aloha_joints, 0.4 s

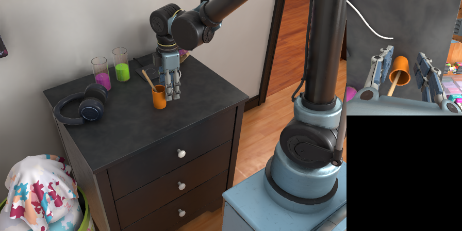R joints -17 8 134 0 89 123, 723 143 62, 0 0 -100, -96 28 0, 57. Camera -69 636 740, 64 -41 -65, -55 -83 -2
[-0.296, 0.143, 2.346, 0.000, 1.561, 2.151, 0.47]

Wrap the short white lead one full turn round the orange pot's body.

[-0.219, 0.116, 2.352, -0.004, 1.563, 1.689, 0.32]
